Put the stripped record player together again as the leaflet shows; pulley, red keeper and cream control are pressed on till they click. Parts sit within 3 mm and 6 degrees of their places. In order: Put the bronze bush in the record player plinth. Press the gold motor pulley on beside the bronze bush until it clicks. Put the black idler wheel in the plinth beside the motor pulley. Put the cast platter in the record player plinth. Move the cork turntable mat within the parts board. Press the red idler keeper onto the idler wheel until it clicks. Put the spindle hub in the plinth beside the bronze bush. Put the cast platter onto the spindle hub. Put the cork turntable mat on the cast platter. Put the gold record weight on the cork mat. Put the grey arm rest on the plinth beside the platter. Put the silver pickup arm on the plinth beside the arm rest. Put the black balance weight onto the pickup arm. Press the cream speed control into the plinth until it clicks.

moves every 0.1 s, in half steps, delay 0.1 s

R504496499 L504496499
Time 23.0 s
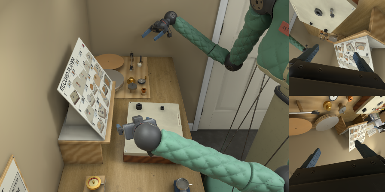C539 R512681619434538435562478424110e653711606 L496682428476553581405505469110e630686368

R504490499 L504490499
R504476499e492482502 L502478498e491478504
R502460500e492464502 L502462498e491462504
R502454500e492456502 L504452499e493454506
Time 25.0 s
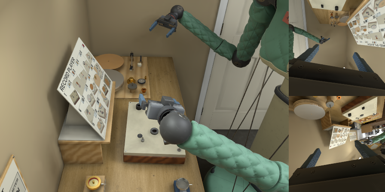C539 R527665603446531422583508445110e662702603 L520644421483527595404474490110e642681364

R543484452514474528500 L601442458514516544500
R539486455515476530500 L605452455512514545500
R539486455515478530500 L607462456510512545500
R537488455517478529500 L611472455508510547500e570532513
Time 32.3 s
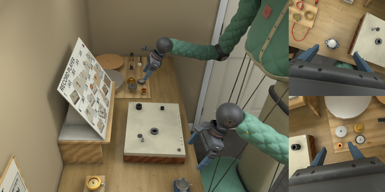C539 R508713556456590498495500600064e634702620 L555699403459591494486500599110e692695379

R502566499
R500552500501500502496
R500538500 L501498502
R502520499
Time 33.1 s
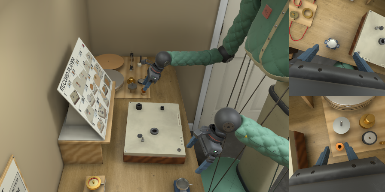C539 R507731555455589497495500600049e641703618 L555703403459591494486500599110e693696380

hold
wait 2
R498496501
L500498500
hold
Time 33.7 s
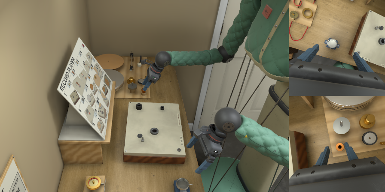C539 R507731555454589497495500600049e640703618 L555703402459591494486500599110e693696380

hold
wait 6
R499510507
R496520514
R497524511
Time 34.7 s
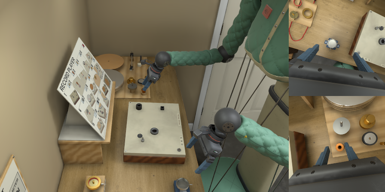C539 R507733556454589497495500600049e641703619 L555703402459591494486500599110e693696380

R499524507
R501518502
R503510501
L503496501
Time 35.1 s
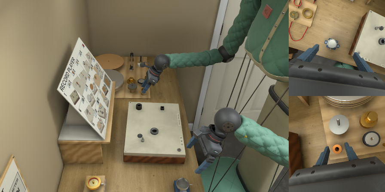C539 R506738557454589497495500600049e641703618 L555703402459591494486500599110e693696380

hold
R501498502500500500460
R501498502500500500460
R503498501500500500460
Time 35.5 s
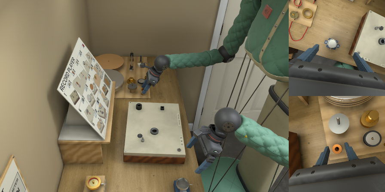C539 R506738557455589497495500600049e641703618 L555703402459591494486500599110e693696380

R502498499500500500460
hold
hold
hold
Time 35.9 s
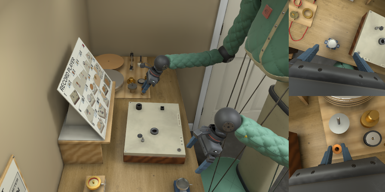C539 R506738557455589497495500600028e641703618 L555703402459591494486500599110e693696380

hold
R501474502500498500500
R502446499500496500500
R504424486500492500500
R506414469500486500500
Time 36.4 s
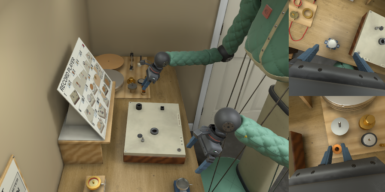C539 R506731556455589496492500600028e640703619 L555703402459591494486500599110e693696380

R511434440500484500500
R513456411500484500500
R517476396500486500500
R516484391500488500500
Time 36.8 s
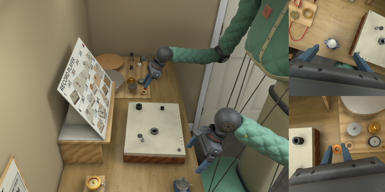C539 R508719541455589492481500598028e633703617 L555703403459591494486500599110e693696380

R517488393500488500500
R518486390498486501500
R519488392498484501500
R517488393498484501500
